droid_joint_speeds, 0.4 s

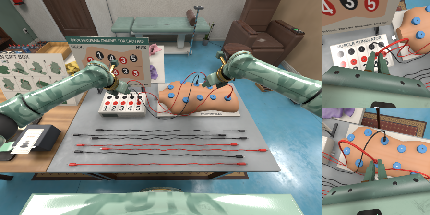R joints 74 48 -75 94 83 -70 39, 596 -229 179, 48 23 -85, 46 -89 2, 10. L joints 64 43 -67 101 74 -79 51, 570 179 159, 48 -21 -85, -43 -90 -2, 10. Torso joints 364. Base. Head 0 53. Camera 131 0 593, 61 0 -79, 0 -100 0

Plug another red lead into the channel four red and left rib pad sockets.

[-0.22, -0.01, 0.00, -0.06, -0.27, 0.32, -0.03, 1.00, -0.21, -0.02, -0.01, -0.09, -0.30, 0.29, -0.03, 1.00, 0.000, 0.000, 0.000, 0.000, 0.00, 0.00]
